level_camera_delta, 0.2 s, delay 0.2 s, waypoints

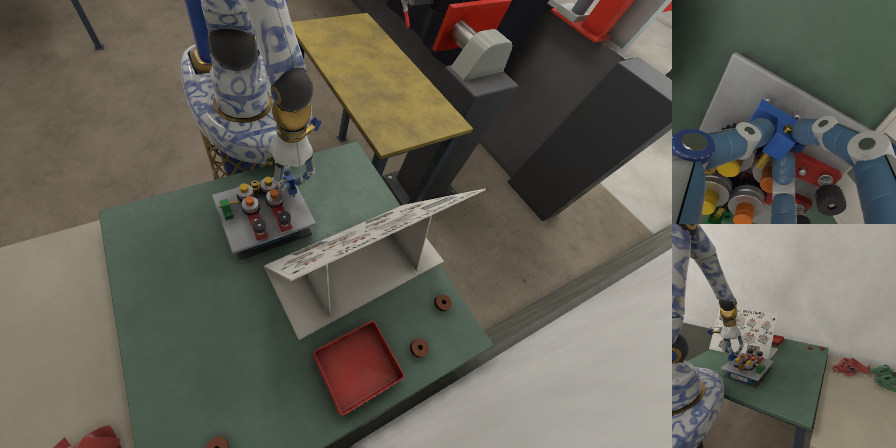R -36 617 492, -1 100 -1, 45 0 -89, 17, tips 0 -17 146, 13 8 146, -15 9 146. Base. Camera 725, 10 85 52, 99 -12 0

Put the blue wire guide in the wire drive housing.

R502501502500500500486t500506497i494495497m507495497 B500500500
